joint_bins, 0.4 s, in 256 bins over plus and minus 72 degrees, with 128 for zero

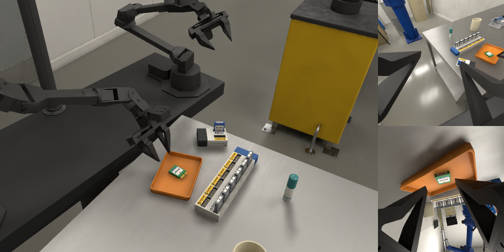R joints 74 37 72 -42 64 87, 328 30 908, 63 3 -77, -6 100 -1, 48. L joints -15 -72 146 43 51 114, 258 412 1114, 87 -31 -37, -44 -83 -33, 66. Camera 852 -540 1644, -47 62 -63, 78 62 3

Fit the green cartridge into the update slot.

129 132 128 120 127 130 185 128 128 128 128 128 128 255
